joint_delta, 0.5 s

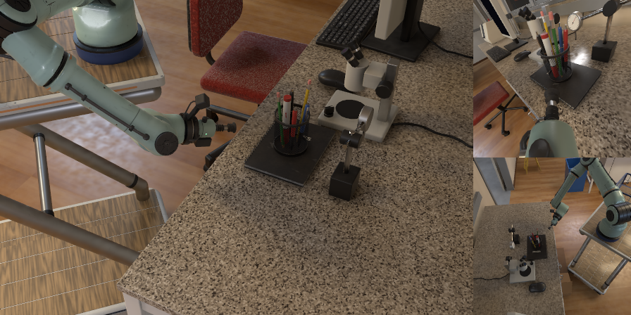R joints 124 70 47 119 59 33 23, 478 -423 99, 96 7 -28, 7 -100 -2, 40. Camera 178 -1421 954, 22 71 -67, 95 -30 -1

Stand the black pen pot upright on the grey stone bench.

R530610561498563468388500
